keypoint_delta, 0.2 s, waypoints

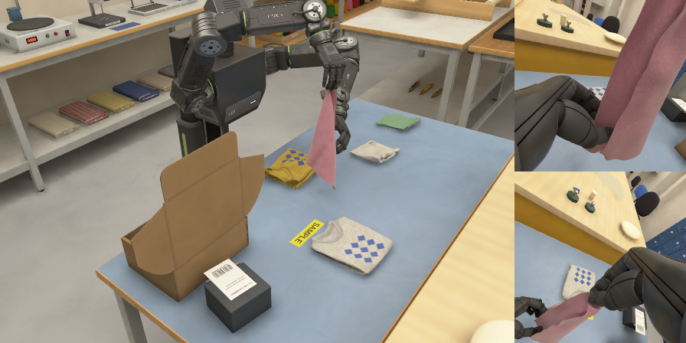R 197 496 1193, 0 100 0, 47 0 -88, 0, tips 12 33 105, 15 43 105, 3 42 106, -10 39 102, -23 40 92. L 192 704 1211, -63 50 -60, -69 0 72, 15, tips 12 -25 105, 17 -53 106, 4 -53 105, -10 -54 102, -23 -55 92. Base. Camera 882, -2 55 84, 100 4 0

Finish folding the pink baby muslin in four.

R500499499501501501501501501t503523490i501487495m500494497r500501500l500501500 L499500500513500487492500509t500492500i500511499m500507500r500508500l500510500 B500499500
